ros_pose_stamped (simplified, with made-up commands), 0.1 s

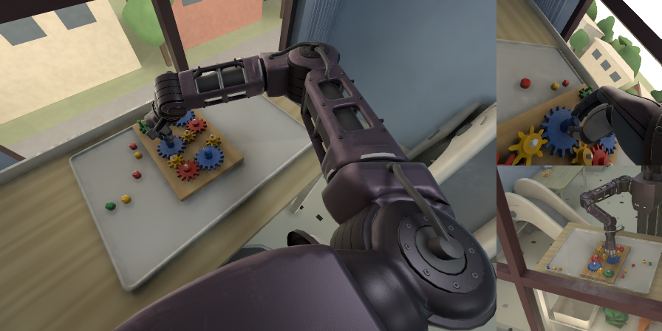R 525 45 79, 1 0 -100, 82 58 1, 14, tips 13 24 105, 20 50 106, 6 50 106, -8 34 49, -18 34 45. Base. Camera 113 -29 493, 47 -21 -86, -41 -91 0
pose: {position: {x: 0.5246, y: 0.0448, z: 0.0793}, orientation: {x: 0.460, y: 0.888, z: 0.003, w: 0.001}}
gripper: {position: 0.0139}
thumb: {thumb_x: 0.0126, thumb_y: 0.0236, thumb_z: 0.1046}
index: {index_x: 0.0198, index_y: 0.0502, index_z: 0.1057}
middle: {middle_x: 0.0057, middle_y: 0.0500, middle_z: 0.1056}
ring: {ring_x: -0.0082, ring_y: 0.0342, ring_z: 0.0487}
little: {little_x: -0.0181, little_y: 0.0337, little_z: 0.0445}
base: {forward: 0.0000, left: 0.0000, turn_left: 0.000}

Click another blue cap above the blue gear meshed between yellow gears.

pose: {position: {x: 0.5249, y: 0.0452, z: 0.0718}, orientation: {x: 0.460, y: 0.888, z: 0.003, w: 0.001}}
gripper: {position: 0.0000}
thumb: {thumb_x: 0.0136, thumb_y: 0.0321, thumb_z: 0.1024}
index: {index_x: 0.0190, index_y: 0.0462, index_z: 0.1040}
middle: {middle_x: 0.0054, middle_y: 0.0451, middle_z: 0.1037}
ring: {ring_x: -0.0083, ring_y: 0.0338, ring_z: 0.0493}
little: {little_x: -0.0179, little_y: 0.0338, little_z: 0.0445}
base: {forward: 0.0001, left: 0.0001, turn_left: 0.000}
